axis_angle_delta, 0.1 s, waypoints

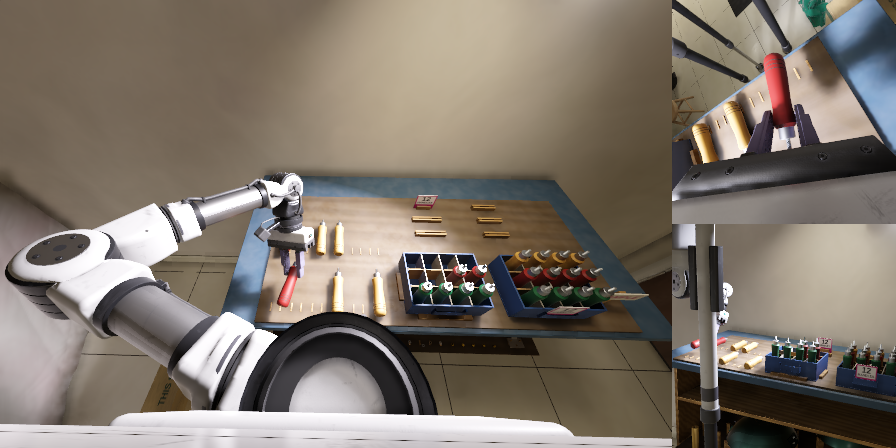R 523 118 882, -56 -4 -82, 27 94 -23, 29. Base. Camera 244 1 1451, 61 1 -79, 2 -100 0

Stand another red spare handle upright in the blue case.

position: 0.0 -10.2 4.3; rotation: -0.69 -0.26 -0.67 36.7; gripper: 1.8
base: 0.0 0.1 0.0
